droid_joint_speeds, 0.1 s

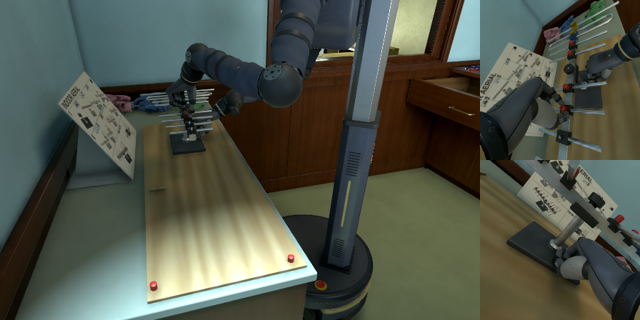R joints 16 -3 -55 66 -12 -23 28, 474 166 790, 26 25 -93, 71 60 36, 0, tips 34 68 99, 20 42 63, 5 40 64, -10 37 58, -22 37 54. L joints -13 52 -3 124 44 -60 9, 414 303 950, 0 0 -100, -94 34 0, 7, tips 16 -30 124, 17 -58 125, 6 -45 62, -10 -43 56, -22 -42 51. Torso joints 826. Base. Camera -166 1140 1298, 37 -80 -46, -91 -42 -1

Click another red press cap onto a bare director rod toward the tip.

[0.00, 0.00, 0.00, 0.00, 0.00, 0.00, 0.00, 1.00, 0.000, 0.000, 0.000, 0.000, 0.000, 0.000, 0.000, 0.000, 0.000, 0.000, 0.000, 0.000, 0.000, 0.000, 0.000, 0.00, 0.00, 0.00, 0.00, 0.00, 0.00, 0.00, 0.85, 0.000, 0.000, 0.000, -0.004, -0.030, -0.001, 0.000, 0.005, 0.036, 0.005, 0.010, 0.036, 0.001, 0.020, 0.020, 0.000, 0.000, 0.000, 0.00]
